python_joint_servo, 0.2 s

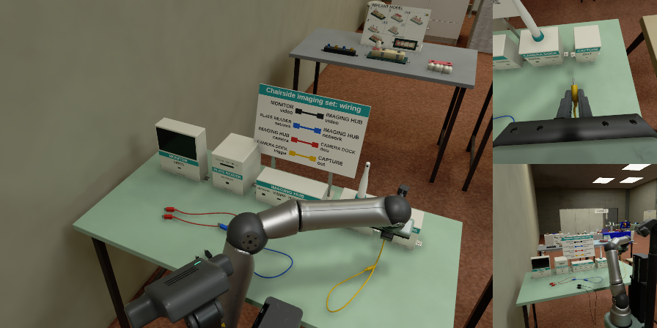R joints 86 24 -63 81 51 71 -63, -275 -504 208, 1 -56 -83, -100 -1 0, 11. Torso joints 281. Base. Camera -278 434 1071, 36 -72 -59, -90 -44 0
arm.servo_j([1.493, 0.422, -1.103, 1.409, 0.897, 1.241, -1.105])
arm.gripper.move(0.011)
torso.move(0.281)
base.move(0.000, 0.000, 0.000)

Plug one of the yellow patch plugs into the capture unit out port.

arm.servo_j([1.552, 0.574, -1.049, 1.307, 0.900, 1.279, -1.050])
arm.gripper.move(0.005)
